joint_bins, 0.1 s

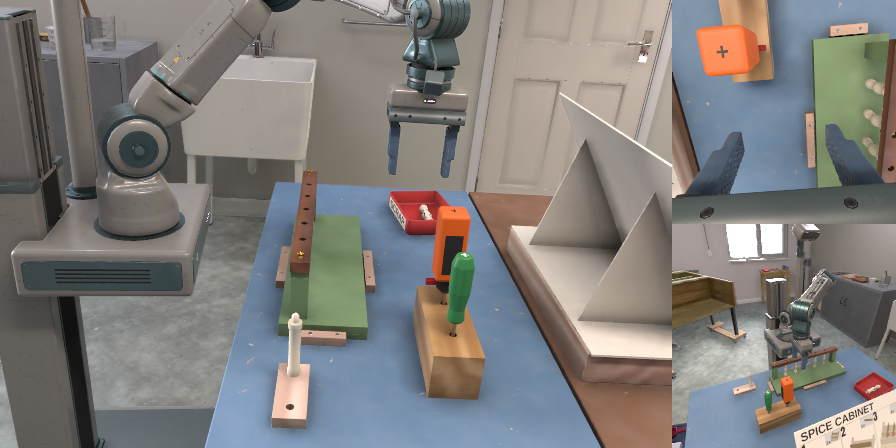R joints -20 40 -72 87 37 81 41, 530 -218 265, -1 -1 -100, -100 9 1, 70. Torso joints 479. Base. Camera 310 -1101 563, 10 91 -41, 99 -9 5

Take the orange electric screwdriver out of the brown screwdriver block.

137 134 130 117 134 133 127 161 128 128 128 128
